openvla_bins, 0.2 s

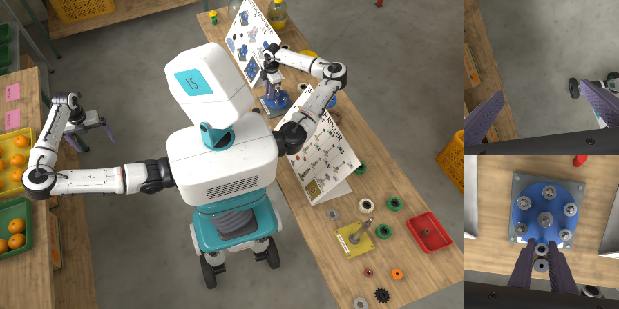R 181 -292 1596, 5 52 85, 33 79 -51, 21. L -546 -44 1321, 5 52 85, 96 -26 10, 128. Base. Camera 1313, -5 -52 -85

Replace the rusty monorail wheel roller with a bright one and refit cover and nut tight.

129 132 135 128 128 128 20 128 128 128 128 128 128 255 128 128 128
